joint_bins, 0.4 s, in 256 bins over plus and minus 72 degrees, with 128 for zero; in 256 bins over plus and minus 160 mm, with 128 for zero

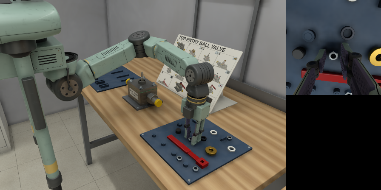R joints -6 107 91 102 73 86 -105, 571 -359 21, 0 0 -100, 16 -99 0, 28. Torso joints 587. Base. Camera 73 -834 534, 46 76 -46, 85 -52 0

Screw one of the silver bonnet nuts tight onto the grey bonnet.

128 128 128 129 129 127 127 29 128 128 128 128
